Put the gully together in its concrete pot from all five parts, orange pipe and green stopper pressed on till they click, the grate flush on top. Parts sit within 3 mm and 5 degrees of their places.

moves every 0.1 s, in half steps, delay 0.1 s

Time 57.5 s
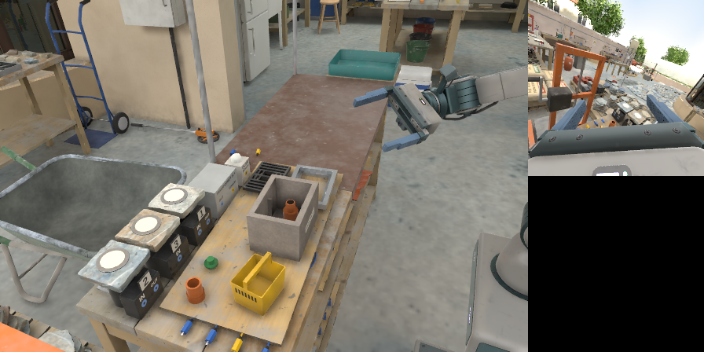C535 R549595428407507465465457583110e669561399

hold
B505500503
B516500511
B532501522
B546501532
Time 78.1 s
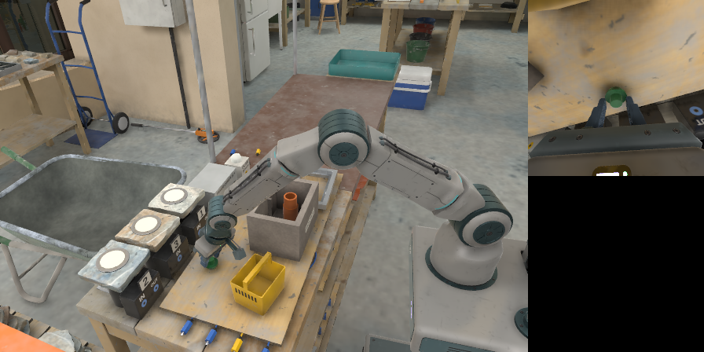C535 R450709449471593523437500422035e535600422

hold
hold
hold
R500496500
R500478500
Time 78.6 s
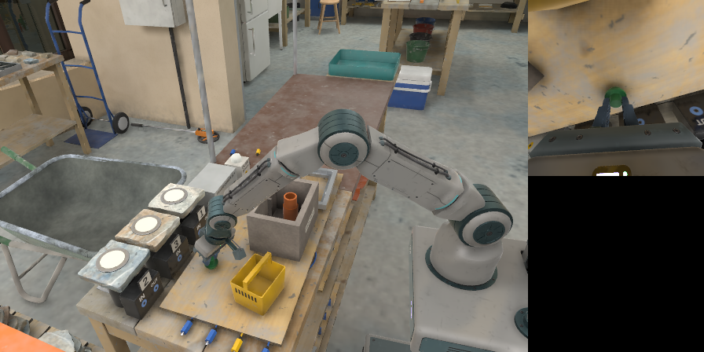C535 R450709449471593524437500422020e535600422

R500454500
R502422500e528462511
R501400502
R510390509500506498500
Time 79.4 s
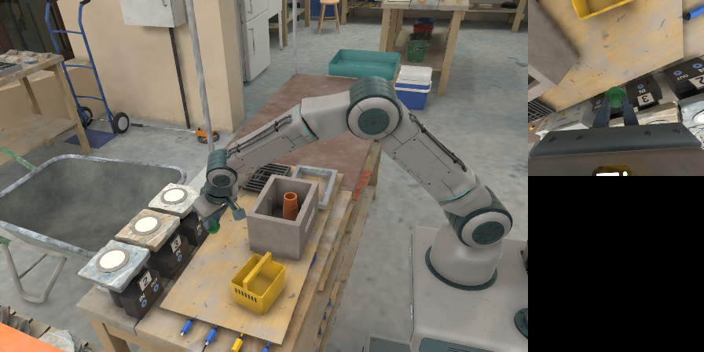C535 R457676454474593527428500430020e548585423

R586462567500530498500
R592476570500530498500
R591486572500530500500
R591494572500530500500
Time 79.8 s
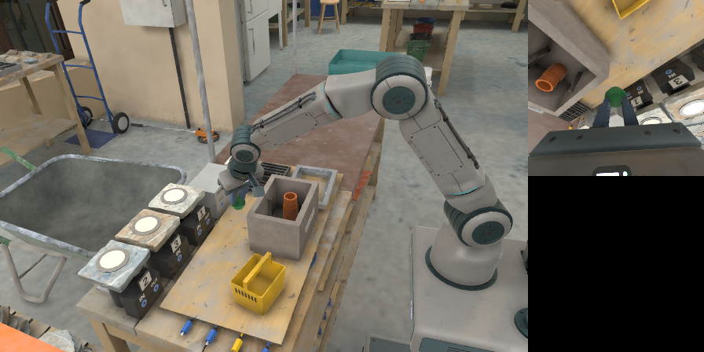C535 R475669468480593532415500448020e560575424

R593500573500530498500
R593504573500530498500
R592508570500530500500
R588512567500528500500
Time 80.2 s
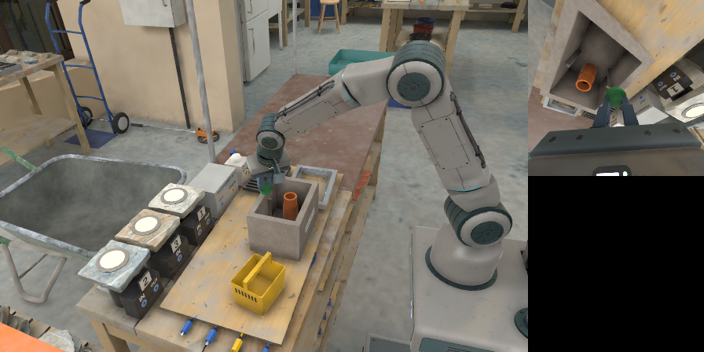C535 R495669483488593535405500467020e568570427

R580512561500524500500
R559510544500518498500
R538506528500512498500
R516504512
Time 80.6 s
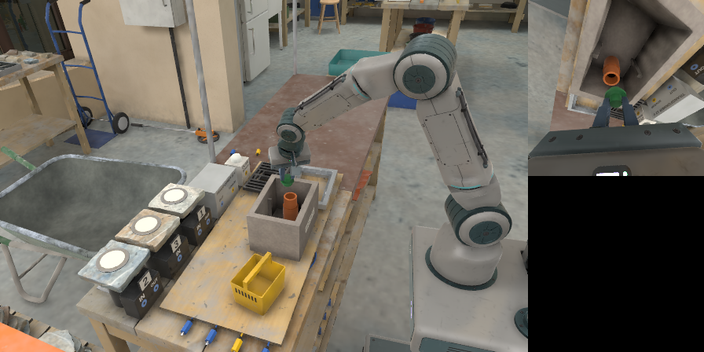C535 R510671494493593536402500483020e573568429

R505502505500502500500
hold
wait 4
R500500498
hold
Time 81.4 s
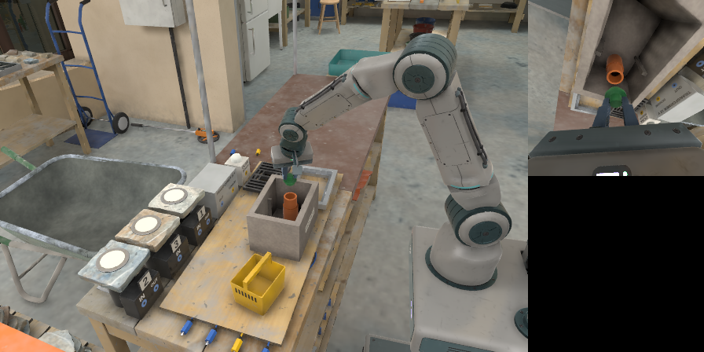C535 R511672495494593537401500484020e573568430

hold
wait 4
R500518498
R500540498
R499554498
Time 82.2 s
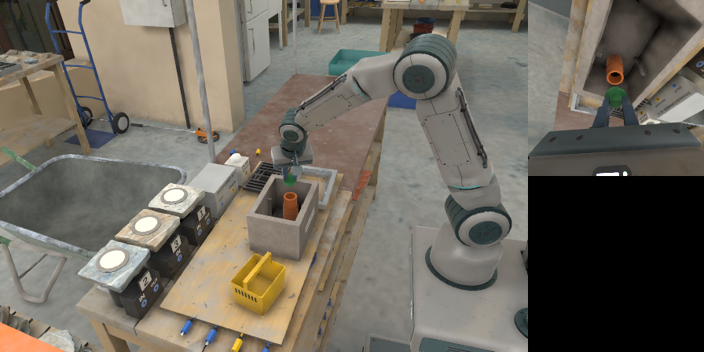C535 R511673495494593537401500484020e572568430

R498554500
R500544500
R502536500
R501528502
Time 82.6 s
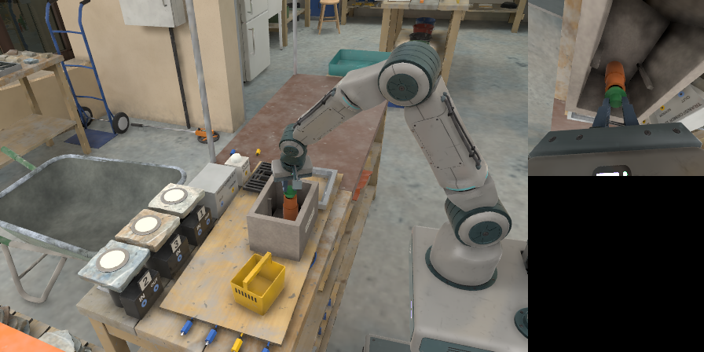C535 R511684495494593537401500484020e566572430

R501528502
R499528504
R499534504
R501536504
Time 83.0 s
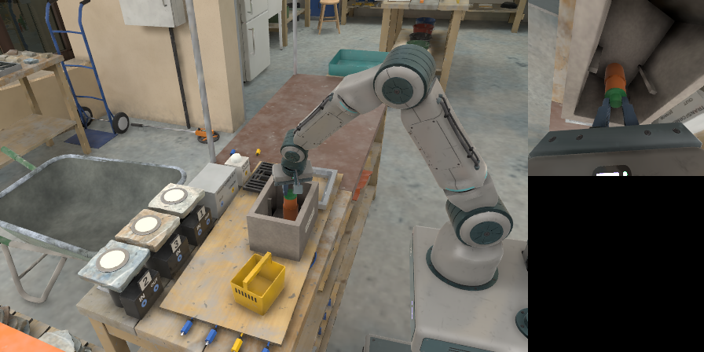C535 R511687495493593537401499484020e563573431

hold
hold
R501532504
R501530504
R501522502
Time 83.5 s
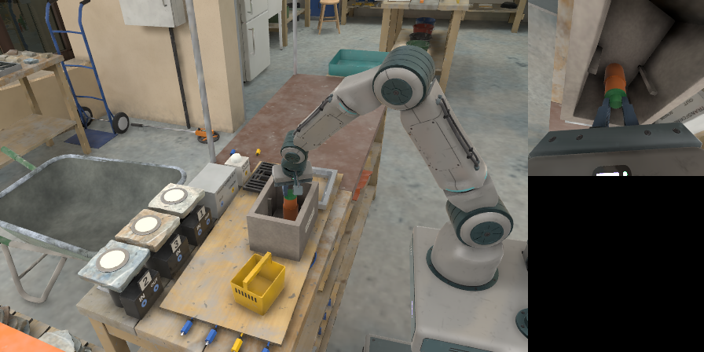C535 R511687495493592538401499484020e563574431

R500512500498500500500
R500504500500500500500
R500498498
R500496498
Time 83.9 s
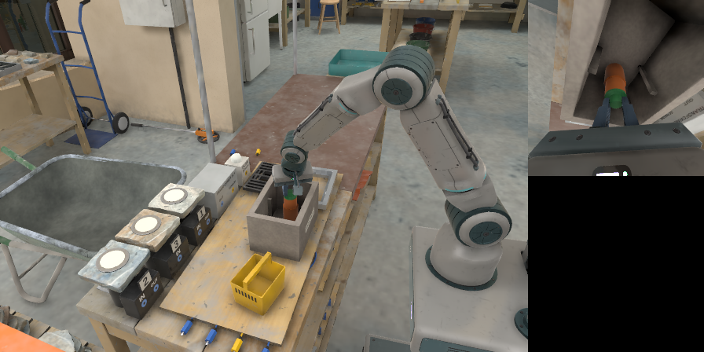C535 R511687495493592538401499484020e564573430

hold
hold
R500496500500500500512
hold
hold
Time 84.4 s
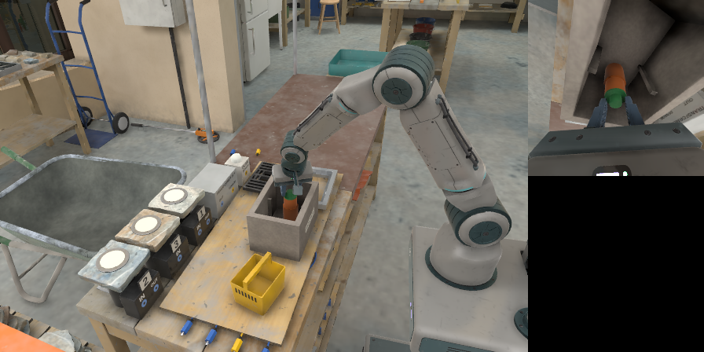C535 R511687495493592538401499484032e564573430

hold
R500490498
R502470499
R497454489500494500500
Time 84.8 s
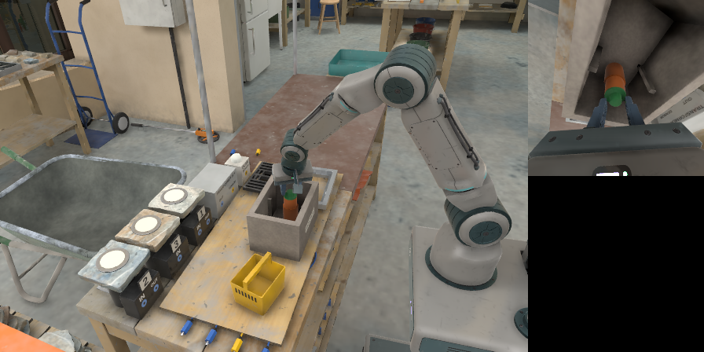C535 R511685495493592538401499484032e565573430

R487446470500484500500
R480456454500474500500
R483474453500466500500
R483490459500462500500
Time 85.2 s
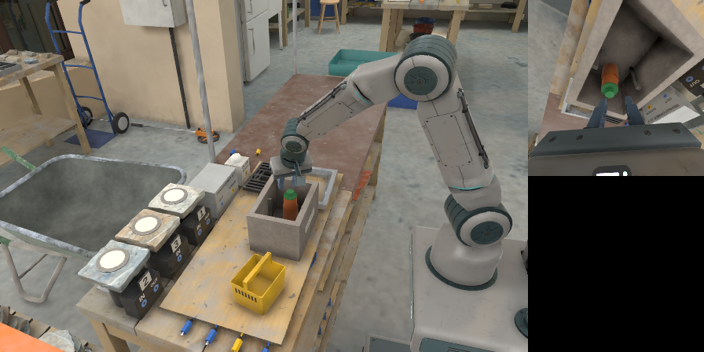C535 R508675488488592537404499471032e572568428

R483496461500462500500
R483496461500462502510
R483496461500462502500
R483498461500460500500
